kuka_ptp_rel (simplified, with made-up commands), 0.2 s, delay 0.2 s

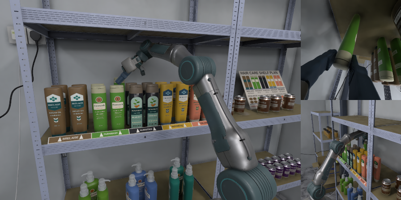R joints -14 29 52 37 76 -62, 661 307 1225, 21 65 -73, -96 28 -3, 39. Torso joints 43. Base. Camera -299 404 1333, 93 -28 -22, -28 -96 1

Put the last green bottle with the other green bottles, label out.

PTP_REL {A1 -1.99, A2 -3.78, A3 5.76, A4 0.93, A5 0.13, A6 -3.35}
GRIP(29.1)
